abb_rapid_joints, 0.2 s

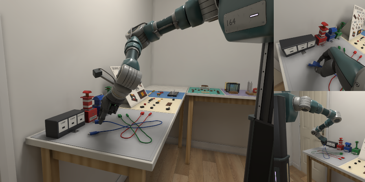R joints 68 46 -112 107 -148 92 -4, 481 -251 63, 38 1 -93, 2 -100 0, 6, tips 15 32 124, 16 61 125, 7 45 64, -10 42 57, -22 41 52. Torso joints 828. Base. Camera 524 429 281, -27 -95 -15, -96 27 1
MoveAbsJ [68.1,46.4,-112.2,107.1,-148.4,92.2,-4.5], vmax, fine, tool0;
g_MoveTo 5.9;
Set_thumb [15.1,31.9,124.4];
Set_index [15.7,60.5,125.2];
Set_middle [6.8,45.0,63.6];
Set_ring [-10.4,41.5,56.9];
Set_little [-21.7,41.1,51.6];
Set_torso [828.2];
Set_base [0.0,0.0,0.0];

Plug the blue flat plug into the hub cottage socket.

MoveAbsJ [67.3,45.6,-107.5,101.7,-140.3,97.2,0.9], vmax, fine, tool0;
g_MoveTo 0.0;
Set_thumb [15.6,39.2,122.6];
Set_index [16.6,53.7,123.2];
Set_middle [6.7,45.0,63.6];
Set_ring [-10.6,41.7,56.7];
Set_little [-21.0,40.3,52.1];
Set_base [-0.1,-0.1,0.0];
